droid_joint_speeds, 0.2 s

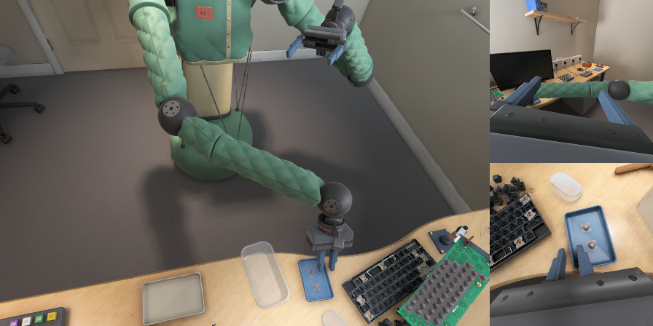R joints 74 -2 -73 50 -143 73 59, 1064 169 19, 56 -5 -83, -9 -100 0, 22. L joints 28 49 -6 145 -119 53 6, 598 192 369, 70 -71 -7, -70 -67 -23, 110. Torso joints 524. Camera 1239 -168 822, -56 19 -81, 21 97 8

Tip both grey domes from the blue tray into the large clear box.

[0.00, 0.00, 0.00, 0.00, 0.00, 0.00, 0.00, 1.00, 0.00, 0.00, 0.00, 0.00, 0.00, 0.00, 0.00, 0.00, 0.000]
